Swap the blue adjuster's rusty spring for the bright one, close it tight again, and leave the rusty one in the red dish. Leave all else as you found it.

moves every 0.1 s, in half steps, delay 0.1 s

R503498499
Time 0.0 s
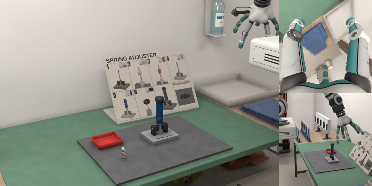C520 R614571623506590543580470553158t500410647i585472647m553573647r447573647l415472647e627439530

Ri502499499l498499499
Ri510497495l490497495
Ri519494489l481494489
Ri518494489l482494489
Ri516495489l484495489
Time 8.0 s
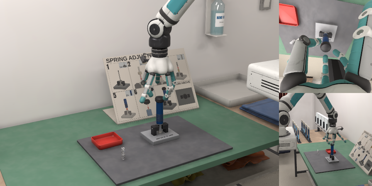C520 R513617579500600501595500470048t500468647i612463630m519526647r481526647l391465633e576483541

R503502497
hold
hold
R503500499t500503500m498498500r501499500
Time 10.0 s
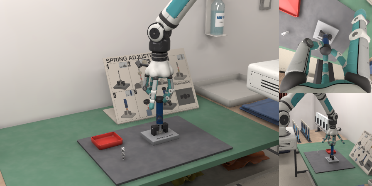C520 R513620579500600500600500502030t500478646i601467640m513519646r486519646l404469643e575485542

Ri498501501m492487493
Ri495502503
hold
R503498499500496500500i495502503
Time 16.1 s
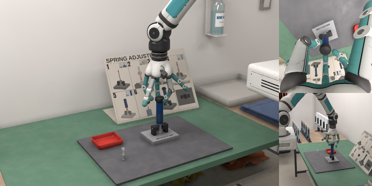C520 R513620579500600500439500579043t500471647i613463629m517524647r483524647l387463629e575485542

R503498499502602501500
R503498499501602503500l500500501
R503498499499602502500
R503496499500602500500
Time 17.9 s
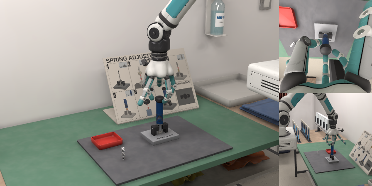C520 R513620579500600500594500465043t500471647i613463629m517524647r483524647l388464630e575485542

R503494499499498502500t500505500m497495500r503496500
R503496499499496502500t500505500m496495500r503496500
R503498499502496501500t500505500m499499499r503496500
R503498499502496501500t500502499m498497498r501498499
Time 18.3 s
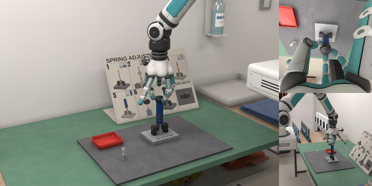C520 R513619579500600500594500466033t500476647i613463629m515520648r485520647l388464630e576485542

R503498497500492500500t500505497i498501501m496494497r503496497l501500500
R503498499500486500500t500508495i495502505m494492496r504494496l504501504
R503498499500460500500i494502505m495493497r504495497l507502506
R501496498500424500500i494502505l507502505
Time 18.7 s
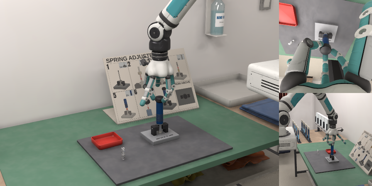C520 R513620579500600500596500473030t500477647i611464631m513519647r486518646l391465633e576485541

R501496498500402500500i492503506m496493496r505496497l506502505
R503496499500398500500t500509496i495501503m496491496r506495497l505502504
R503496499500398500500t500510495i499500501m495490495r507493496l506502504
R503496499500396500500l502501502
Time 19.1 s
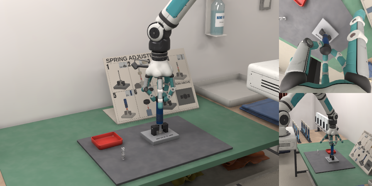C520 R513620579500600500592500538030t500478646i599468641m513519647r486519646l398467638e575485541

R503496499500396500500i502499498r506493496
R503494499500396500500l502500501
R503494499500396500500l502500501
R503496499500398500500
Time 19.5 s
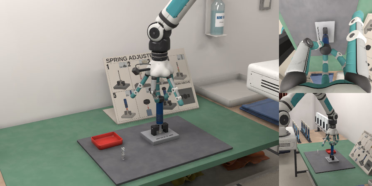C520 R513620578500600501537499593029t500478646i597468642m513519647r486518646l401468640e576485541

R503496499500398500500l502501501
R501494498498396499500
R501494498498396499500
R503496499500398500500i505499497r507494496l503501501
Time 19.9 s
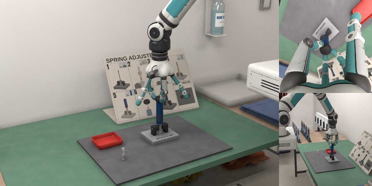C520 R513620578500600500460500592029t500478646i595469643m513519647r486518646l404469642e576485541

R503494499500398500500
R503494499500396500500l503501501
R503496499500396500500m496491496l504501502
R501494498500396500500
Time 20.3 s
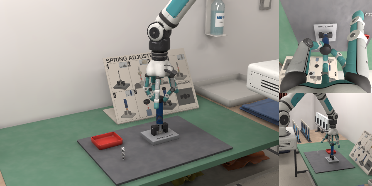C520 R513620579500600500407500537029t500478646i599468641m513519647r486518646l407470643e576485541

R501494498500396500500
R503496499500398500500
R503494499500398500500
R503494499500396500500
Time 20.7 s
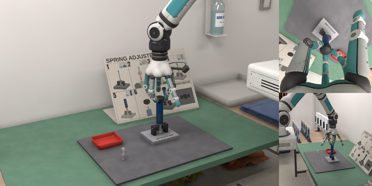C520 R513620579500600500408500460029t500478646i599468640m514518647r486518646l411471645e576485542

R503496499500396500500
R503494499500396500500
R503494497500398500500
R503496499502398501500
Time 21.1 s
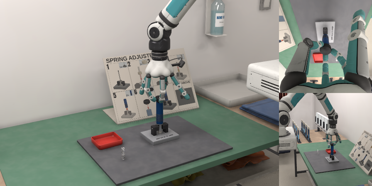C520 R513619579500600500465500406029t500478646i599468640m514518647r487518646l411471645e576485542

R503494499502396501500
R503494499500396500500
R503496499500396500500
R503494499500410500500
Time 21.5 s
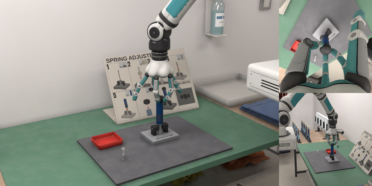C520 R513620579500600500542500409029t500478646i599468640m514518647r487518646l411471645e576485541

R503494499500450500500
hold
Rt500508496m496493496r505495497
Rt500507497m497493497r504496498
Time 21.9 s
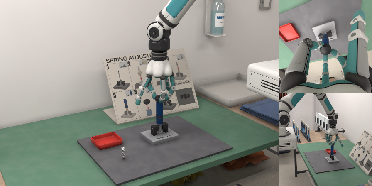C520 R513619578501600500575500434029t500478646i599468640m514518647r487518646l411471645e576485541

hold
Rr504496497
R503494499
R503492499
hold
Rt500509496m496493496r505495497
Rt500510495m495492495r505494496
Rm495492496
Rt500504498m498497498r502497498
R503492499500502500500t500499500m501500500r500501500
R503492499500506500500m501501500r500501500
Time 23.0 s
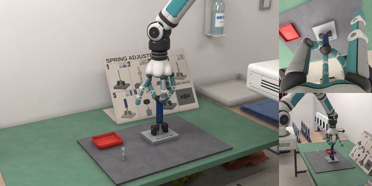C520 R513619578500600500575500433031t500477647i599468640m514519647r486519646l411471645e576484541

R503494499499508502500t500499500r500501500
R503498499499516502500m500501500r499500500
R503500499500526500500t500498500m501501500r499501500
R503500499500552500500t500495499i502499498m503505499r496504499l496499498
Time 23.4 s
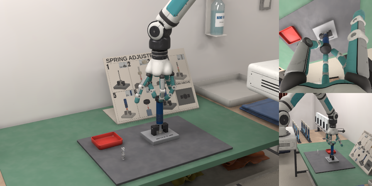C520 R513619579500600500568500426035t500475647i599468640m516520647r485521647l411471645e576484541

R503498497500582500500i506498495m502504499l487496492
R503498497500596500500t500497500i508497493r498502500l487496492
R503498499500600500500m500501500l487496492
R503498499500602500500i507498495l489497492
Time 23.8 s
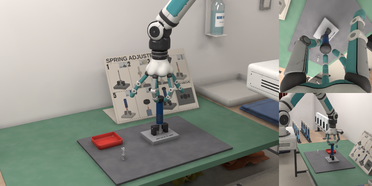C520 R513619578500600500512500401044t500470646i601467639m518524647r482524646l400467639e576484541

R503498499500602500500i512497490l490497492
R503498499500602500500i510497491
R503498499500600500500i506498494
R503496499500600500500i503499497
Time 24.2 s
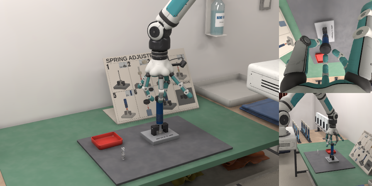C520 R513619578500600500439500421044t500470647i611464631m518524647r483524646l389464630e576484541

R503496499500602500500
R503498499500602500500
R503498499500602500500
R503498499500602500500
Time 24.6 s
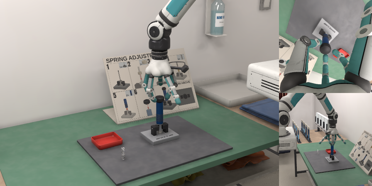C520 R513619578500600500401500487044t500470647i613463629m518524647r483524646l388464630e576484541

R503498499500600500500
R503498499499600502500
R503498499501602503500
R503496499500602500500
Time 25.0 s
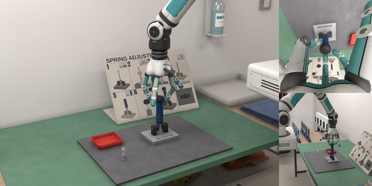C520 R513619578500600500420500560044t500470647i613463629m518524647r483524646l388464630e576484541

R503496499500600500500
R503498499500600500500
R503498499500602500500
R503498499500602500500
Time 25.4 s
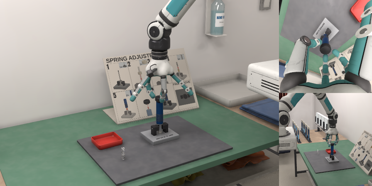C520 R513619578500600500485500599044t500470647i613463629m518524647r483524646l388464630e576484541

R503498499500602500500
R503498499500602500500
R503498499502600501500
R503498499502600501500
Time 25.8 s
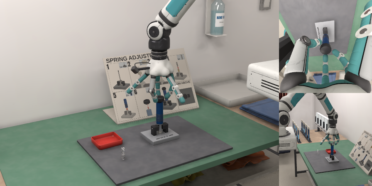C520 R513619578501600500559500580044t500470647i613463629m518524647r483524646l388464630e576484541

R503496499499602502500
R503498499499602502500
R503498499500602500500
R503498499500600500500
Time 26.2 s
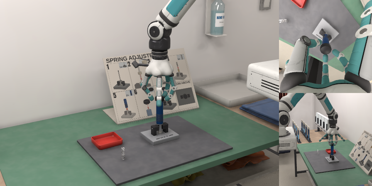C520 R513619578500600500599500515044t500470647i613463629m518524647r483524646l388464630e576484541

R503498499502584501500
R503498499500546500500
hold
hold
